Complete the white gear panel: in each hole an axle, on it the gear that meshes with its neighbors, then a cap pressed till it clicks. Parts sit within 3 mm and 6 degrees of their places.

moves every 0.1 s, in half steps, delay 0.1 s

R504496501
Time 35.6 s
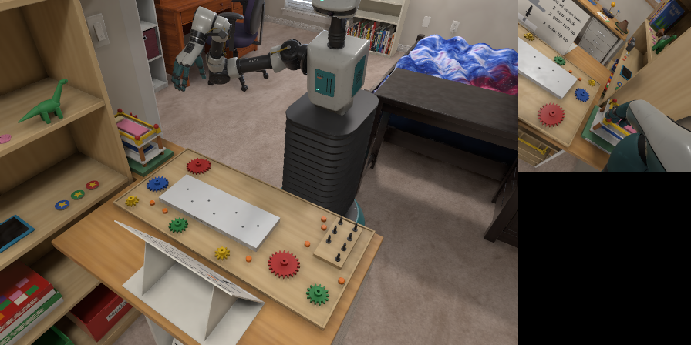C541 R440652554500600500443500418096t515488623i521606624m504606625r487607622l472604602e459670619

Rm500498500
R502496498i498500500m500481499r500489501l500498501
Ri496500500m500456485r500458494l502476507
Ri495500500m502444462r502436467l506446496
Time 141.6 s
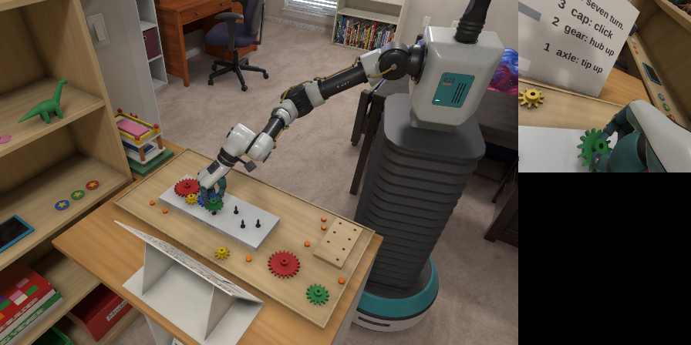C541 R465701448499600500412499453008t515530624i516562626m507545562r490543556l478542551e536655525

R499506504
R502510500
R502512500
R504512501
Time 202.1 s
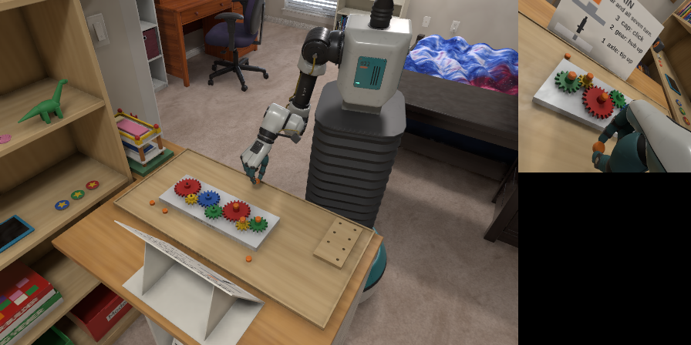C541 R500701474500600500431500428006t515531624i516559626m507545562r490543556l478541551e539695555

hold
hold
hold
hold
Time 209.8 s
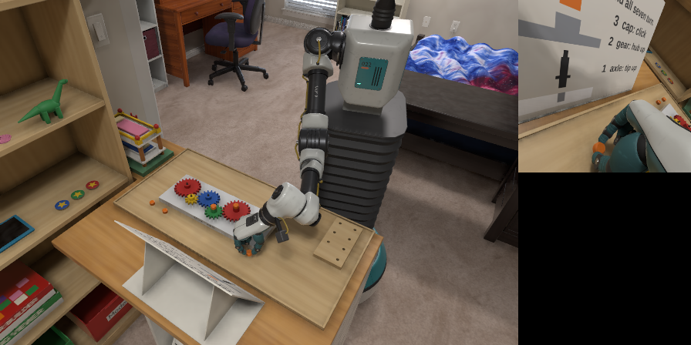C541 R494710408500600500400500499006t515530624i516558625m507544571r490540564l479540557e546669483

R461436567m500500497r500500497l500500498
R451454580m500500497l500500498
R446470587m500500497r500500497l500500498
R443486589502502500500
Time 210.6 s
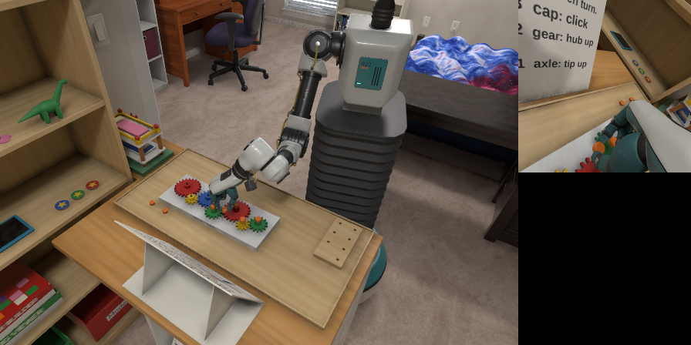C541 R472698442500600500400500500005t516531624i516558626m507544565r490541558l478541552e530684507

R445498589
R453500580m500501499r499501499l500501499
R459502567
R471506549
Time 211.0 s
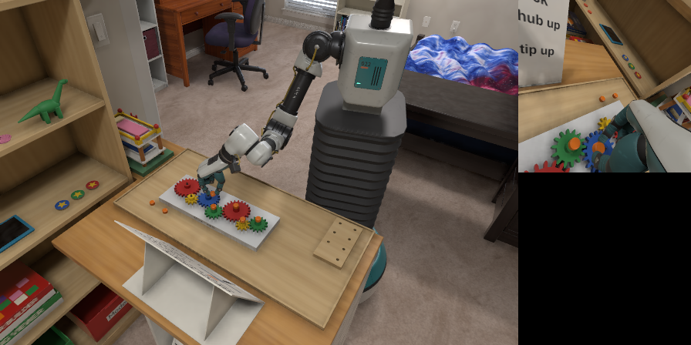C541 R462699459500600500400500500006t516531624i516558626m507545563r490542556l478542551e517686525

R481508534
R492506517
hold
hold
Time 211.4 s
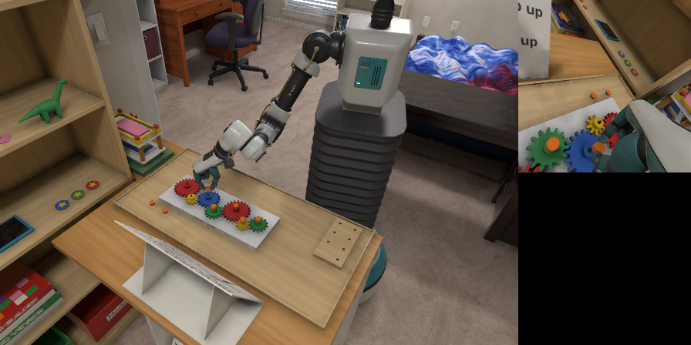C541 R459700463500600500400500500006t516531624i516558626m507545563r490542556l478542551e513685531

hold
R500506500
R500514500
R500516500
R502512500
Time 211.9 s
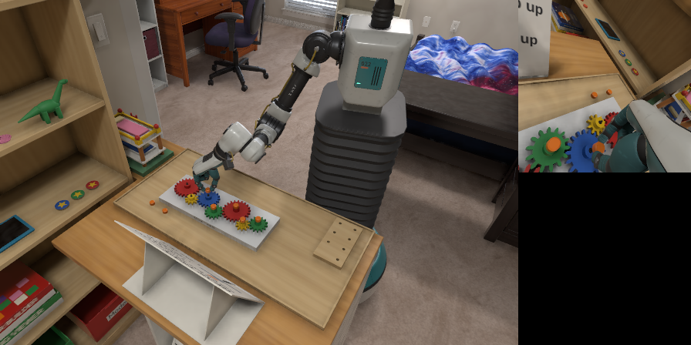C541 R459702463501600500400501500006t516531624i516558626m507545563r490542556l478542551e513686531

R502512500
R502512500
R502506500
hold
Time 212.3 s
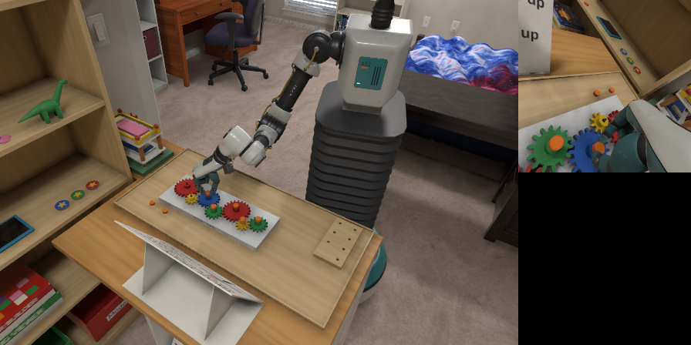C541 R459706463500600500400500500006t516531624i516558626m507545563r490542556l478542551e514686532

hold
Rt501509498i501492497r500501499
R504496501t500503499i500497499r500501500
R506494501t500499500i500501500r500499500
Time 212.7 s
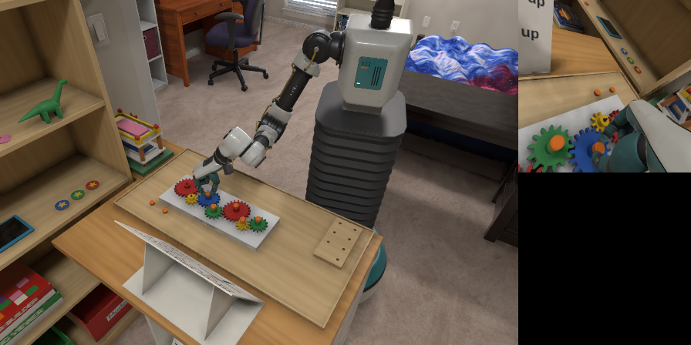C541 R459706463500600500400500500006t516531624i516559626m507545563r490543556l478542551e514686532

R504492501t500497500i500503500r500499500
R498482500t500495500i500505500
R486470496500502500500t500490500i499512499m500498503r500499504l500498503
R463468489500506500500t500494500i499510500m500499503l501497505
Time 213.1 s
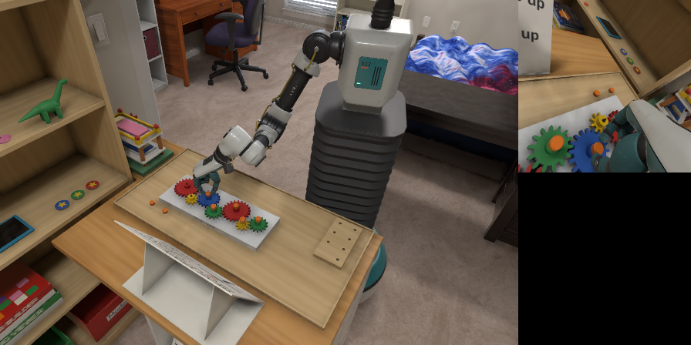C541 R458704463500600500400500500012t515527624i516562626m507545563r490542556l478542551e514686531

R438474483500512500500t500498500i499506500m499499507r500499507l500499503
R416484478500516500500m499500506l501498503
R403490475500520502500m499500506r500500504l501499503
R399500472500520502500m500500502r500500502
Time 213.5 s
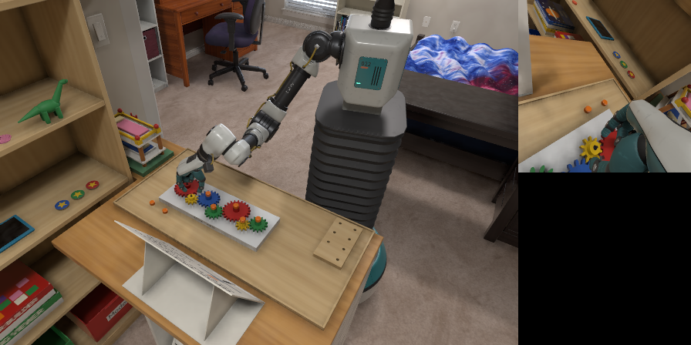C541 R442700459501600500401501511019t515523624i515571626m506544571r490540564l479539556e505678522

R405512473500520502500m500500502r500500502
R422526479498516502500m500500502l500500502
R445540486498512502500r500500501
R471542494499508504500m500500502
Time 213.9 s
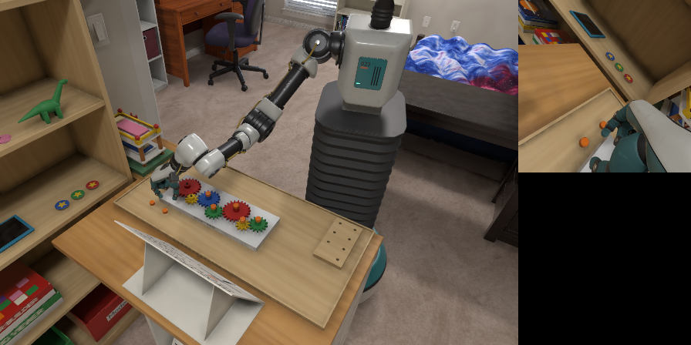C541 R426704455501600500402501521019t515523624i515571626m506543573r490540565l479539558e502671512

R490538497
R500522500500502502500
hold
hold
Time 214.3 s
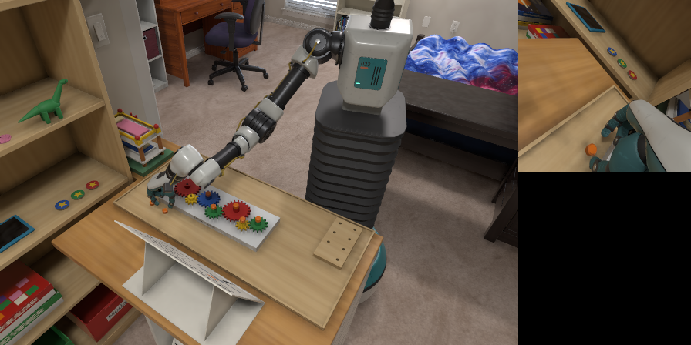C541 R423711454500600500403500524019t515523624i515571626m506543574r490540566l479539559e502669508

hold
R504516501t499504500i500494500
R504536501
R504536503t500504500i500494500
R502518502t500504500i500494500
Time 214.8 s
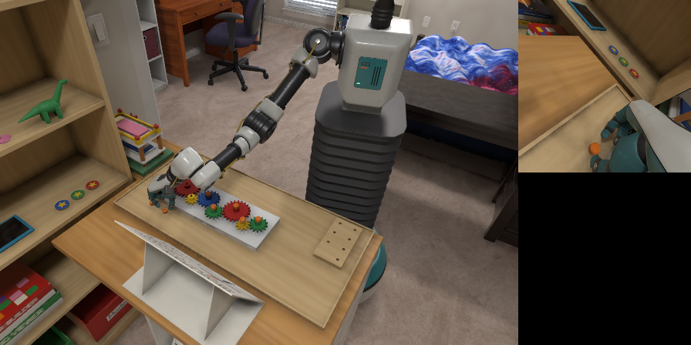C541 R423715454500600500403500524014t515526624i515567626m506543574r490540566l479539559e503669507

R502504502t500504500i500494500
Rt500504500i501493500
Rt500504500i501492499
R504494501t500504500i501491499
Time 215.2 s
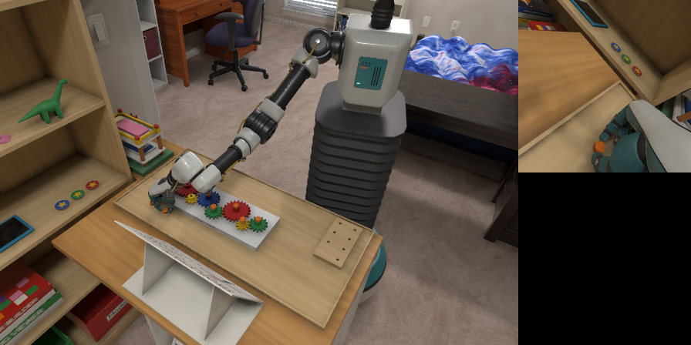C541 R423717454500600500403500524007t515530624i515562627m506543574r490540566l479539559e503669507

R506480501t500501500i501495499
R506458501t500506498i501492497m500500499r500500499
R509432505t501511497i502489496m500500497r500500497l501501498
R521418511t502514496i502488496
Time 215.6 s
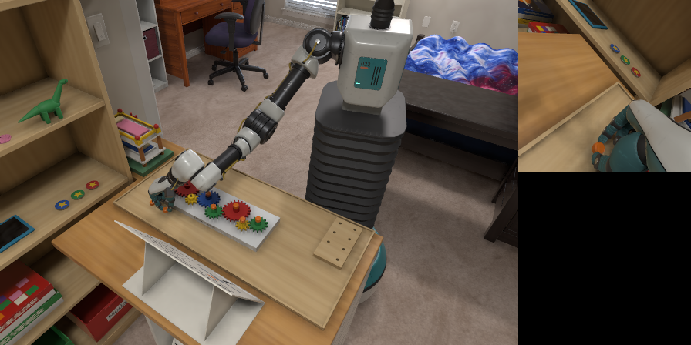C541 R423714454500600500403500524006t515529625i516558626m506543574r490540566l479539559e503669508

R546420520m500500497r500500497l501501497
R569434530m500500497r500500497
R584462536m500500497l500500498
R580486533m500500497r500500497l500500498
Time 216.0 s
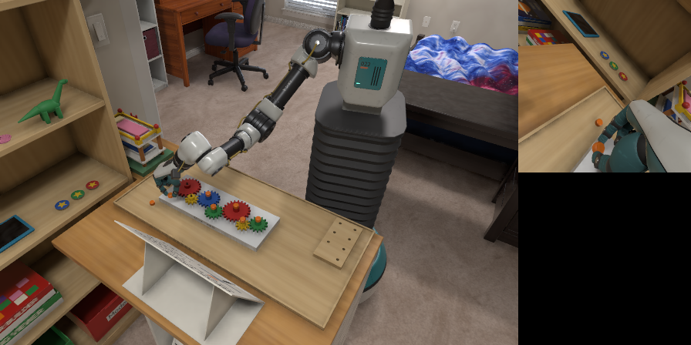C541 R431700457500600500403500524005t515531624i516558626m506544570r490540562l479540556e502673514

R563506525
R542514516m500500497r500501497l500501498
R521510509
Rm500500497r500501498l500501498
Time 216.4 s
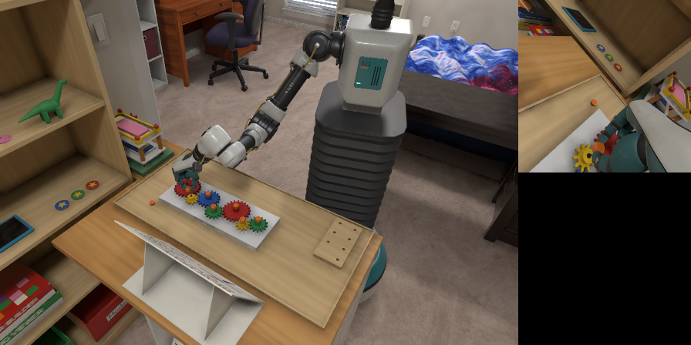C541 R445700462500600500403500524005t515531624i516558626m506544567r490541559l479540554e507680522

hold
Rm500501498r500501498l500501498
R504496501
R504502501
R502512500m500500499r499502499
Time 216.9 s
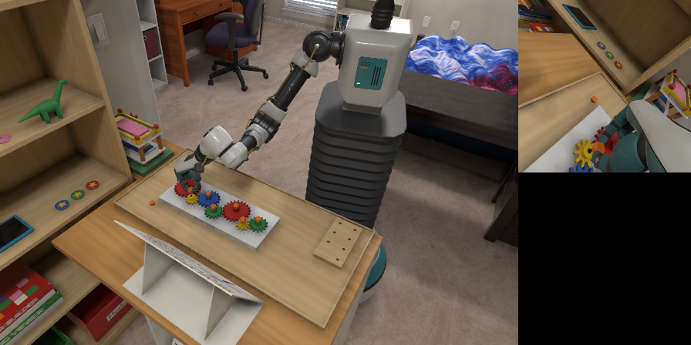C541 R445700462500600500403500524005t515531624i516558626m506545564r490542556l478542551e507680522

R500516502
R502514502
R502512502
R502512500
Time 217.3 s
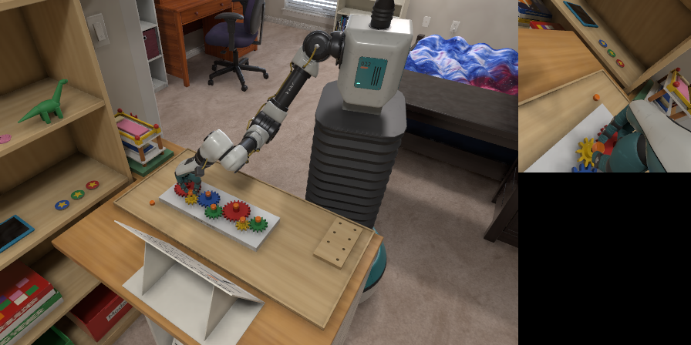C541 R445704462500600500403500524005t515531624i516558626m506545563r489543556l478542551e508680523

R502508500
hold
R502498502
hold
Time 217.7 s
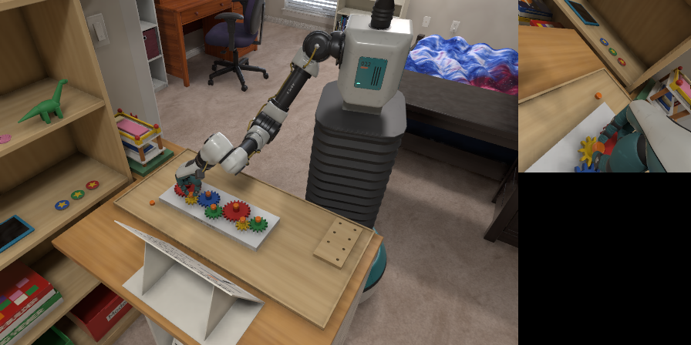C541 R445706462500600500403500524005t515531624i516558626m506545563r489543556l478542551e508681523

hold
R504496501t501510497i501490497
Rt500504499i500496499
R504494501t500499500i500501500
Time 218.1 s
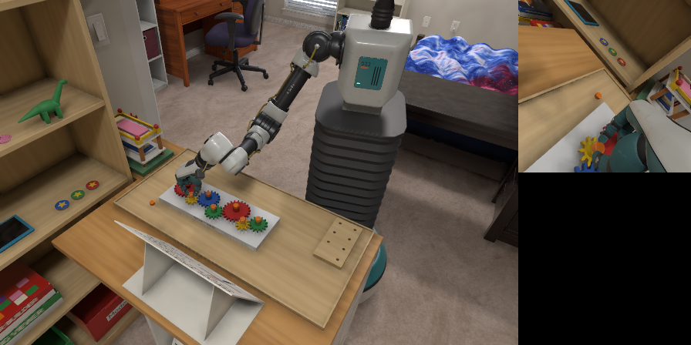C541 R445706462500600500403500524005t515531624i516559626m506545563r489543556l478542551e508681523

R504492501t500497500i500503500
R500482500t500495500i500504500
R490470501t500490500i499513499m500499505r500499502l500499501
R463468503t500493500i499510499m500499504r500498506l501498505
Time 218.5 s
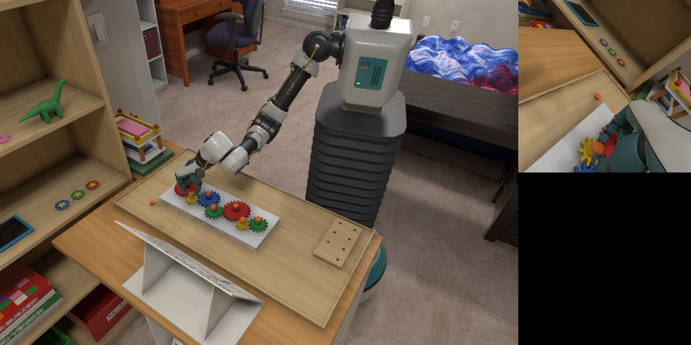C541 R444703462500600500403500524014t515526624i515564626m506544564r490543556l478542551e507680522

R439474504t500498500i499506499m500498505r500498504l500498504
R417482503i500501500m500500506r500498506l501498504
R405490501m500500506r500499505l501499504
R401502503m500501505l501500504
